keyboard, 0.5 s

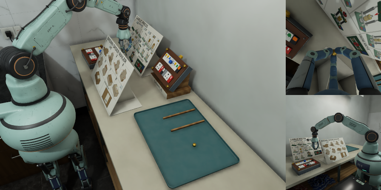R -123 656 1268, 0 100 1, 68 0 -73, 9, tips 0 -10 145, 11 7 146, -12 8 145. Base. Camera 792, 0 64 77, 100 0 0

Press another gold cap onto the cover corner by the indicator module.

> a95 f46 w47 e1 x9
